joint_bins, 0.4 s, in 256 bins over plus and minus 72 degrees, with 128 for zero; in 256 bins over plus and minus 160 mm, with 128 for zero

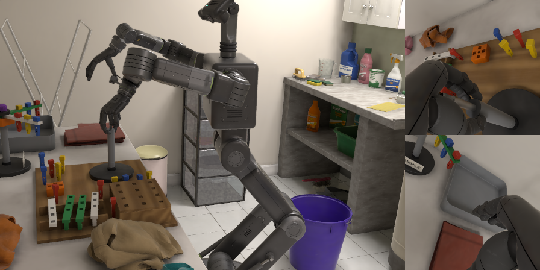R joints 101 65 -79 107 -105 80 -138, 498 -316 1125, 0 0 -100, 100 0 0, 96, tips 15 -12 123, 21 106 124, 4 106 125, -13 107 122, -28 104 102. L joints 108 10 -109 104 76 -97 136, 444 29 995, 1 -1 -100, -72 -69 0, 18, tips 16 -30 124, 24 -63 125, 6 -63 125, -10 -43 56, -22 -42 51. Torso joints 315. Base. Camera 324 1787 1542, -12 -94 -30, -99 12 4

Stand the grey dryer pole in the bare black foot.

128 128 128 128 128 127 128 255 128 128 128 128 128 128 128 128 128 128 128 128 128 128 128 130 153 124 148 103 175 60 9 128 128 128 128 128 128 128 128 128 128 128 128 128 128 128 129 128 128 128
